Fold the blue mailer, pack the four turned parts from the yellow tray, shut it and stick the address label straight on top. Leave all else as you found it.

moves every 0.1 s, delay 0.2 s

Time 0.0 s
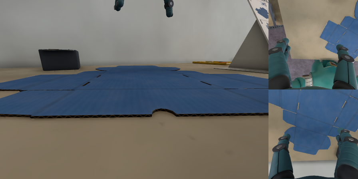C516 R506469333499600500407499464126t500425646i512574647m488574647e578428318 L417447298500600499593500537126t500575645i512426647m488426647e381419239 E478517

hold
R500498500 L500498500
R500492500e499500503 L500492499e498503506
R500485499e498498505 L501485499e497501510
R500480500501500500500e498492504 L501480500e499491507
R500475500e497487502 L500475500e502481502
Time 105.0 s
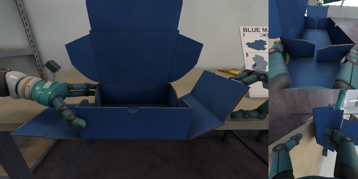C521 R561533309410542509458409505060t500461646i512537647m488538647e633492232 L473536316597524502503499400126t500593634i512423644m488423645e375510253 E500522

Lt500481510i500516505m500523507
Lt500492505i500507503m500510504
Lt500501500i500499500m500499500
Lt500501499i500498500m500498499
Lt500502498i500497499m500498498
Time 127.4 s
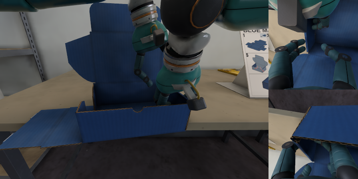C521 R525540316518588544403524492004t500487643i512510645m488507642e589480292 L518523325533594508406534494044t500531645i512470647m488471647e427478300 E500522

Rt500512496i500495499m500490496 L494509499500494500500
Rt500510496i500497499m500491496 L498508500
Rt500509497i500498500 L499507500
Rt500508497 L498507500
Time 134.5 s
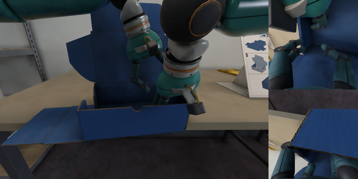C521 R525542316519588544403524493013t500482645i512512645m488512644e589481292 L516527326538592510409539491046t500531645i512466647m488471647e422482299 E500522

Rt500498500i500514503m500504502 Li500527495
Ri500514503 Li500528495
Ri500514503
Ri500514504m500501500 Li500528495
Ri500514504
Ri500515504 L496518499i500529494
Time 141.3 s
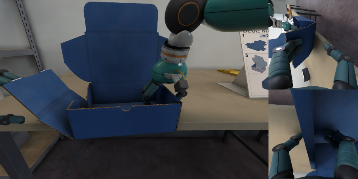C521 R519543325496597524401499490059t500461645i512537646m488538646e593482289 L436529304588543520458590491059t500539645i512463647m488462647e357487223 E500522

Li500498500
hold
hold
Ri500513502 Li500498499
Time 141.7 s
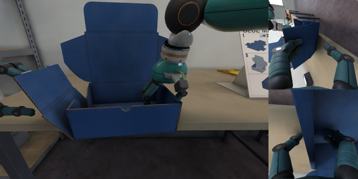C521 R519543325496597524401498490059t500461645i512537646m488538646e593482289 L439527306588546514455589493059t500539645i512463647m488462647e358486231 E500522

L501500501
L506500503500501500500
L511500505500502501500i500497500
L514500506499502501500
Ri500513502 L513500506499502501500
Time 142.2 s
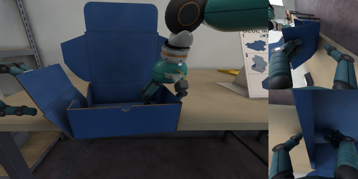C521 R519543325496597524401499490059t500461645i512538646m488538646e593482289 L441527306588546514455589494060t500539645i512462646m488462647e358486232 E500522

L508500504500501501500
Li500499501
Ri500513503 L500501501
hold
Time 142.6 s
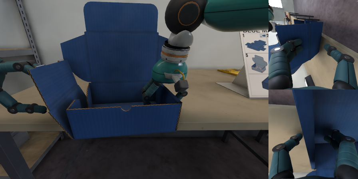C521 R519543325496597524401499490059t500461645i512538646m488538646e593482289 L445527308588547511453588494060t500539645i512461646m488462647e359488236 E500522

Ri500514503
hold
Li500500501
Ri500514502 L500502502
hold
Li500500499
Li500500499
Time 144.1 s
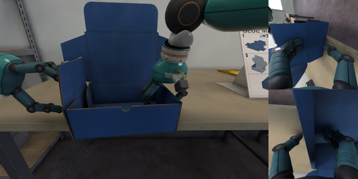C521 R519543325496597524401499490059t500461645i512538647m488538646e593482289 L456528309587548508452588496059t500539645i512462646m488463647e362491242 E500522

L516498503498499518500m500497500
L511499503498499519500
L508500503498500519500m500498500
Ri500515502 L508500503498500519500
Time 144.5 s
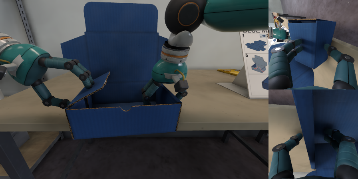C521 R519543325496597524401499490059t500461645i512538646m488538646e593482289 L465527310576564507436577494060t500539645i512462646m488462646e365486254 E500522

L507500503498499519500i500501500m500500501
L507501503498499519500
L505501503498499515500m500501500
L502501502499499508500i500501501
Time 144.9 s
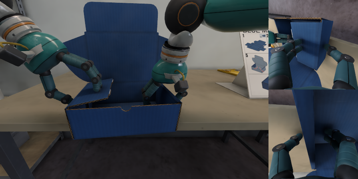C521 R519543325496597524400499490060t500461645i512538646m488538646e593482289 L468527311555583505417556493060t500539645i512462646m488461647e371482266 E500522

L500501501500500502500
Ri500515503
hold
hold
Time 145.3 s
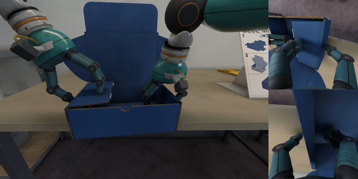C521 R519543325496597524401499490060t500461645i512538646m488538646e593482289 L469527311547588505412547492060t500539645i512462647m488462646e376481272 E500522

hold
L503507500501499508500t500492500i500509500m500508500
L506512499502498516500t500497500i500502500m500502500e519497522
L505512500504498519500t500491499i500508499m500507499
L503511500505498518500t500495499i500503499m500502499
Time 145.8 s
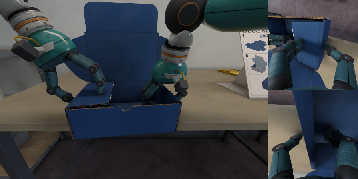C521 R519543325496597524401499490059t500461645i512538646m488538646e593482289 L470529311543590506410543492057t500537645i512463647m488463647e378481274 E500522

Ri500516502 L503511500506498518500t500494499i500504499m500503499
R500512499 L503512501506498518500m500502500
R500508499 L502512501506499519500t500495500i500503500m500502500
R500502499 L501512501506500519500t500495500
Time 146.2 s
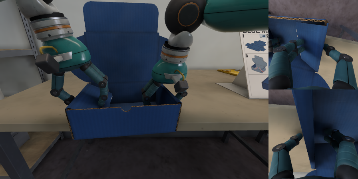C521 R519543325496597524401499490059t500461645i512538647m488538646e593482289 L470533310517598514402518491049t500534645i512467646m488469646e388480283 E500522

R499494499500501497500 L501511500506500518500t500494499i500504500m500503500
R498487500 L500510500506500517500t500493499i500505500m500504500
R498488501i500496499 L500506500504501511500t500492499i500506500m500504500
Ri500488498 Lt500492499i500506500m500504500
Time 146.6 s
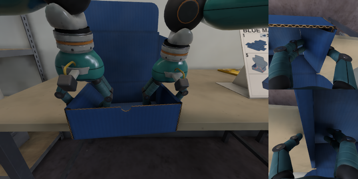C522 R519542324498597523400500491065t500461645i512550649m488538646e593481289 L470538310490597523401492491045t500532645i512469646m488471646e401481291 E500522

Ri500487498 Lt500492498i500508499m500505499
Lt500491498i500510498m500506499
Lt500491498i500510498m500506499
Lt500491498i500509498m500505499
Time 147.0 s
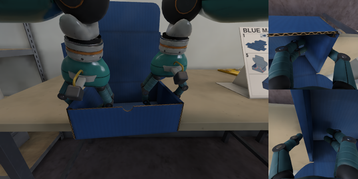C522 R519539324499597524400501491061t500461645i512542647m488538646e592480290 L470539310481594527402483491035t500526644i512472646m488476645e406481293 E500522

L500502498m500504500
Lt500496500i500505500m500502500
Lt500499501i500503501m500500501
Lt500500501i500502501m500499501
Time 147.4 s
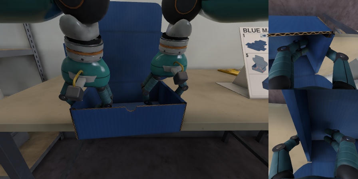C522 R519539324499597524400502491060t500461645i512539646m488538646e592480290 L470539310481595527402483491024t500521643i512477645m488481645e406482293 E500522

L500502499t500501501i500501500m500498501
Lm500498501
R501488500t500505500i500495500m500495500 L499503499502500503500t500495498i500505498m500502499e504495503
R502465500 L498505499506501507500t500485495i500512497m500510497e511490507
R496452501499500501500t500505500i500495500m500495500 L496506499508502507500t500482493i500514496m500512496e512489507
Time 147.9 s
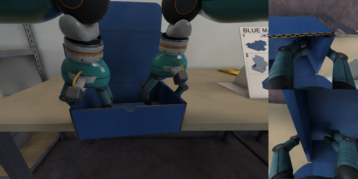C522 R519538324499597524400502491059t500462645i512538646m488538646e592480290 L470540309481594527402482491027t500523645i512477646m488479646e406482293 E500522

R485453500497500503500t500504500i500495500m500495500 L494507498508502505500t500481492i500516495m500511496e506492504
R469467499495499507500i500498500m500498500 L493507498506502503500t500480492i500517496e501495501
R455484500493498511500t500511498i500491499m500491499 L492507499503501502500t500480492i500517496m500510497e499495500
R447497499491498513500t500503500i500497500m500497500 L493506500501500502500t500481492i500517496m500511497e499495501
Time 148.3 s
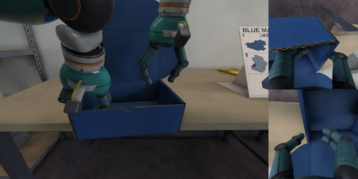C521 R515519324496598522400497491047t500468645i512532647m488532647e590471292 L469540309475589538403477491022t500520644i512479645m488484645e409477296 E500522

R445500499491498515500t500498500i500499500m500500501 L494506500
R446503498492498514500t500495501m500503500 L495505500t500482492i500517495m500513496
R446507497493498512500m500502500e467513506 L496504500
R452512497495499509500i500501500e468511504 Lt500485493i500515495m500513495
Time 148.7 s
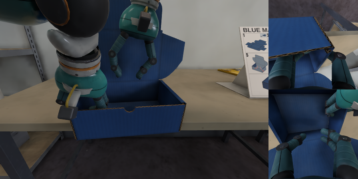C522 R492517323476597509403476489041t500471645i512529646m488529647e578474296 L467541309475588540403476491007t500511641i512486644m488489643e409474296 E500522

R463515498 L498502500
R478513498 Lt500484493m500514494
R491507499500500501500
hold
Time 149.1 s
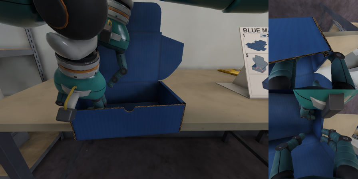C522 R473522322466594503406467490044t500469645i512530646m488530647e565479298 L467541309474588540403476491005t500511642i512487644m488490644e409475296 E500522

hold
L499502500500500500500
R500502499 Lt500487495i500512497m500511496
R501506497500501500500 L499503500t500490496i500510497m500509496
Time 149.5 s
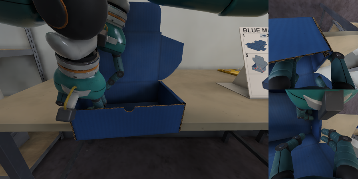C522 R472523322465594503407466490044t500469645i512530646m488530647e563480299 L466541309474588540403476491005t500511642i512487644m488490644e408474296 E500522

R502508497 Lt500492497i500509497m500508497
R501507499 L499504500t500493498i500507498m500507498
R500505500 Lt500494498m500506498
L498505500t500494498i500505499m500505498
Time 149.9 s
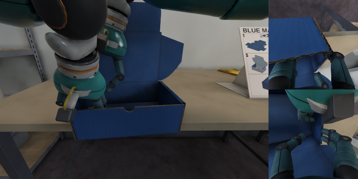C521 R472526321465594503407466491044t500469645i512530646m488530647e564481298 L467541309474588540403476491006t500511643i512487645m488490644e408475296 E500522

Lt500494498m500504498
Lt500495498i500504499
Lm500503499
hold
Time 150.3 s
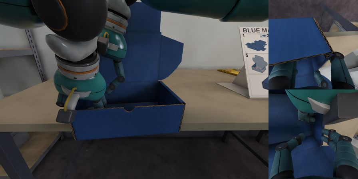C521 R472526321465594503407466491044t500469645i512530646m488530647e564482298 L467541309475588541403476491006t500512644i512488645m488490644e408475296 E500522

hold
R500503500
R500505500
R501506500 Li500503500
R502509501
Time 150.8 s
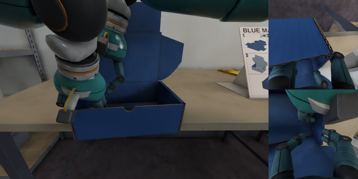C521 R472527321465594503407466491044t500469645i512530646m488530647e564482298 L467542309474588541403476491006t500512644i512488645m488490644e408475296 E500522

R503511501i500499501
R503512500
R504514500 L499504501
R504516500i500495501
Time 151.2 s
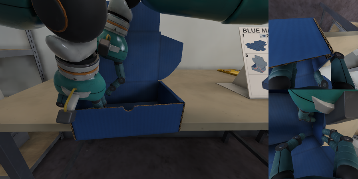C521 R473527321464593503407464490046t500469645i512533646m488531647e565483298 L466542309474588541403476491006t500512644i512487646m488490644e408475296 E500522

R504518501m500496500 Lt500494498i500505499
R504519500i500492502m500495500 L498504501
Ri500491502m500494500
R503518500i500489501m500492499
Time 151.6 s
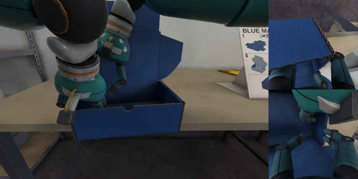C521 R473528322462592503408462490049t500469645i512536646m488534647e567484298 L466542309474588541403476491007t500512644i512487646m488490644e408475296 E500522

Ri500487501m500490499
Ri500485501
Ri500484501m500489499
Ri500483500m500489498
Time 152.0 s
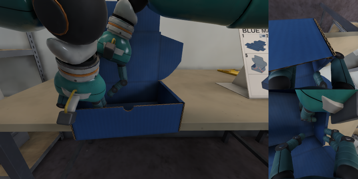C521 R474528322460592503409461490049t500469645i512536646m488534647e568485297 L466542309474588541403476491006t500512644i512487646m488490644e408475296 E500522

Ri500483500m500489498 Lt500495499i500504499m500503500
Ri500481500m500494499 Lt500498500i500501500m500501500
Ri500480499m500503501 Lt500501500i500499500m500499500
Ri500478499m500506501 Lt500502500i500498500m500498500
Ri500477498 Lt500503499i500497500m500496500
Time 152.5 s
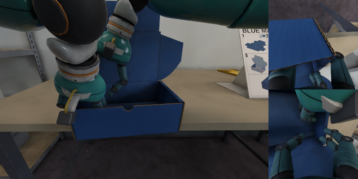C521 R474528322460592502409461490044t500469645i512537647m488524646e568485297 L466542309474588541403476491007t500512644i512487646m488490644e408475296 E500522

Ri500476498 Lt500504499i500495500m500496500
Ri500475497 Lt500506500i500492501m500493501
Ri500475497 Lt500506501i500491502m500494502
Ri500474497 Li500490503m500495502
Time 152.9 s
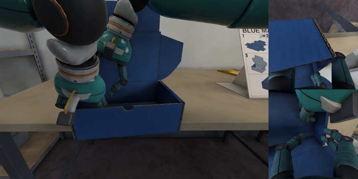C521 R474528322460592502409460491046t500469645i512536647m488529646e568485297 L466543309474588540403476491013t500516644i512486645m488486644e408476296 E500522

Ri500474496 Lt500503501i500490503m500497501
Ri500473496 Li500489503m500498501
Ri500473496 Li500488503
R503518500i500473496 Li500487503
R501513500i500472496 L501501502m500499500
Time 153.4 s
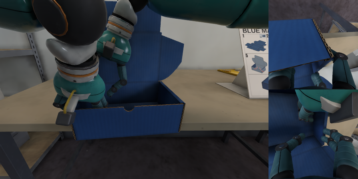C521 R473528322460592502409460491046t500469645i512534647m488530646e568485297 L466543309474588540403476491024t500522645i512483645m488480646e408475296 E500522

R499508500i500472495 L501500502i500486504
R498503500 L501499501i500486504
R499499500 L501499501
R499494501i500489497 Li500488503
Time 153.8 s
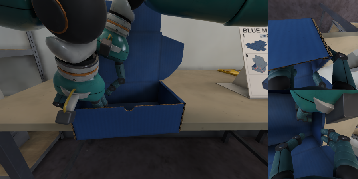C521 R472527321462592502408462491042t500469645i512526647m488530646e566484298 L466542309474588540403476491026t500522645i512480646m488479647e408475296 E500522

R499488501i500514503
R500492500i500520504
Ri500517503 Li500492502
Ri500510501 Li500493501
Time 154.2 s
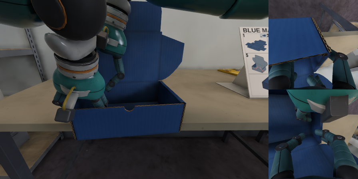C521 R472524321465594503407466491037t500469645i512516645m488530646e564481298 L466541309474588540403476491028t500522645i512475647m488478647e408475296 E500522

Li500494501
hold
Li500495501
R503493500 Lt500496500i500504500m500505500
R508479500 Li500506500
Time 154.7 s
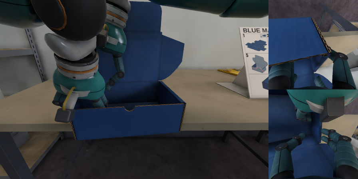C522 R472523321465594503407466491044t500469645i512530647m488530646e564481298 L466541309474588540403476491028t500522645i512475647m488478647e408475296 E500522

R520472499500500498500 Lt500496501m500505500
R534474494499500496500 Lt500496501i500506500m500505500
R544481490498500495500e533484496 Lt500495500i500506500m500505500
R549489488498500494500 Lt500494500i500506500m500505500
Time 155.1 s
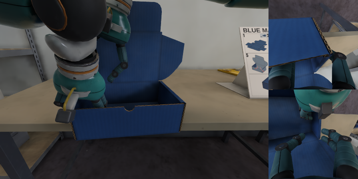C522 R476516321466594503406467490044t500469645i512530647m488530646e567477298 L466542309474588540403476491020t500519645i512480647m488483647e408475296 E500522

R551494487499500493500 L497500504500499500500t500494500i500506500m500505500
R550495486498500493500 L492499512500498499500t500495500i500500499m500505500
R550496486498500493500 L486499520500497498500t500495498i500505498m500504499
R550496486498500494500 L481499526501495497500t500486493i500512495m500511495
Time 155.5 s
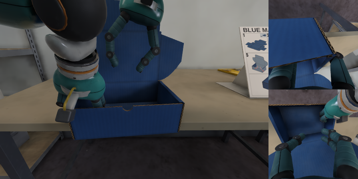C522 R497509316474597502404474491044t500469645i512530647m488530646e583471295 L466541309474588540403476490009t500513646i512486647m488488647e408475295 E500522

R551497486498501494500 L480499528501494497500t500478487i500518492m500519490
R551498485499501495500 L479499530501494497500t500475485i500519492m500521489
R551499485499501497500e541490470 L479499530501495497500m500521490
R551499485499502497500 L479499530501495497500m500521490
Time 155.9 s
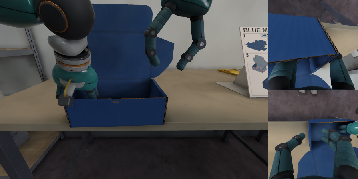C522 R519507309482598500402482492044t500469645i512530647m488530646e599468287 L459541320475589539403480484005t500511645i512489646m488489647e400472292 E500522

R551500485499502498500 L479498530501494497500
R550501485499502499500 L479498530501494497500
R551502485499503499500 L481499526501495498500
R551502485499503500500 L486500519501496498500
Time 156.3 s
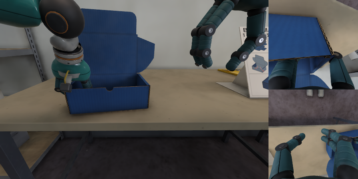C522 R541507302486599500401486495044t500469645i512530647m488530646e617464272 L450540333476589538404484475004t500510645i512489646m488489646e394471289 E500522

R550501485499503500500 L492499511
R550501484500503499500 L497499505
R539501488
R519501494
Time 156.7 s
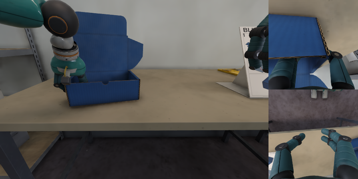C522 R563507295486599500401486499044t500469645i512530647m488530646e630455249 L444540342477590537405488470004t500510645i512489646m488489647e392470287 E500522

hold
R500500501 L500501500
hold
hold
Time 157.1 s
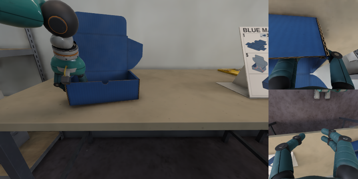C522 R574508292486599500401486501044t500469645i512530647m488530646e632448236 L444540343477590537405488470004t500510645i512489646m488489647e392470288 E500522

Lt500477487i500519491m500522489
L500499500
hold
hold
hold
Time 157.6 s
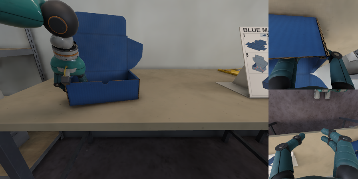C522 R574507292486599500401486501044t500469645i512530647m488530646e632448237 L444540342477590537405488470004t500510645i512489646m488489647e392470287 E500522

Lt500485493i500513494m500513494
Lt500499501i500497502m500500501
Lt500530508i500476506m500469506
Lt500555504i500448503m500455504
Lt500557498i500447499m500453500
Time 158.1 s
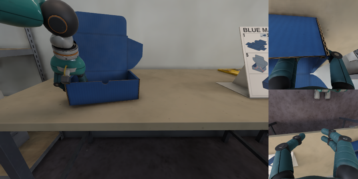C522 R574507292486599500401486501044t500469645i512530647m488530646e632448237 L444540342477590537405488470005t500511645i512488646m488488647e392470287 E500522

Lt500534495i500470497
Lt500517495i500481495m500477494
Lt500508497
Lt500506498
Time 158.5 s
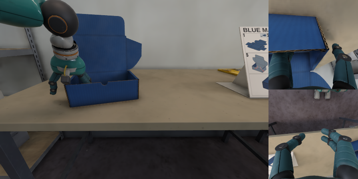C522 R574507292486599500401486501044t500469645i512530647m488530646e632448237 L444540342477590537405488470113t500568648i512436650m488440651e392470287 E500522

L499493500497501498500t500493499i500506499m500506499e498492499
L499481501491503494500t500488500i500511500m500511500e494484496
L496467500485502489500i500510499m500511499
L494455496481500485500t500491499i500510499m500510499
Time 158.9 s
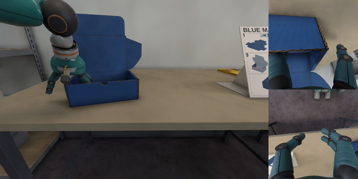C522 R574508292486599500401486501044t500469645i512530647m488530646e632448237 L444539342478591536405488471126t500574646i512429647m488429647e392469287 E500522

L486458482482494485500t500493499i500510499m500511499
L474472463489485489500t500494499i500512500m500512500
L465486450494479494500t500494500i500512500m500513499
L462491445496477496500t500493500i500506500m500506500
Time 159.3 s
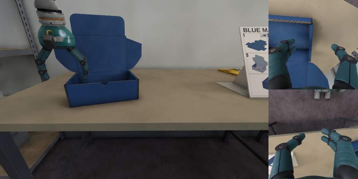C522 R574508292486599500401486501044t500469645i512530647m488530646e632448237 L441522339496599513404499471098t500559646i512444646m488444646e386461283 E500522

L462493444497477496500t500492500i500505499m500505499
L463493445497477496500t500491500i500504499
L463493445496477497500t500500501i500503500m500504499
L462493445496477497500t500492500i500510499m500510499
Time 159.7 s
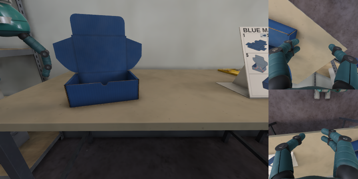C522 R574508292486599500401486501044t500469645i512530647m488530646e632448237 L425517317501600506419504442080t500551646i512454646m488455646e369454262 E500522

L462492445496477496500t500497499i500500499m500500501
L462492445496477496500t500496498m500498500e499472424
L467493451497480497500i500496500m500496500e505479432
L475495463498485497500t500500499m500498500e508485448
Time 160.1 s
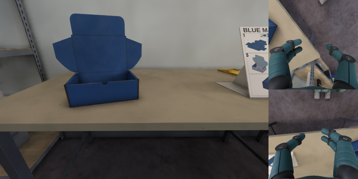C522 R574508292486599500401486501044t500469645i512530647m488530646e632448237 L408513293505600502443504418066t500544646i512461645m488461645e361443233 E500522

L484497477498490498500
L493499490
hold
hold
